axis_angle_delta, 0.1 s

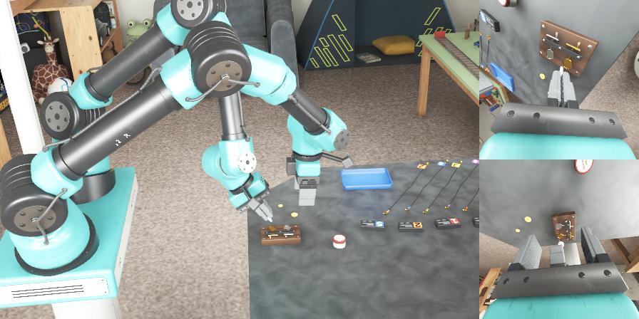R 603 -1 126, -8 0 -100, -1 -100 0, 70. L 506 24 62, 53 0 -85, -85 0 -53, 2. Camera 425 -1256 891, 2 89 -46, 100 -5 -7

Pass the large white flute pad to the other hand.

right position: 0.0 0.0 0.0; rotation: 0.10 -0.42 -0.90 0.1
left position: 0.1 0.0 -0.6; gripper: 0.3
